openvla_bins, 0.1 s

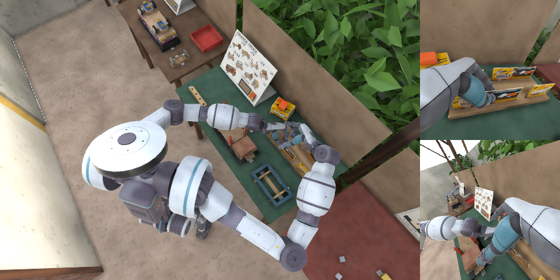R 375 -26 1345, -67 8 74, 30 -88 37, 79, tips 21 -10 153, 22 125 154, 8 54 93. L 437 14 1597, 43 78 46, -82 55 -17, 0, tips 21 -44 153, 30 -64 154, 6 -65 154. Base. Camera 1574, -9 -41 -91

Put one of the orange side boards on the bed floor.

128 128 128 128 128 128 171 128 128 128 128 128 128 128 128 128 128 128 128 128 128 128 0 128 126 127 128 129 128 128 129 128 128 128 128
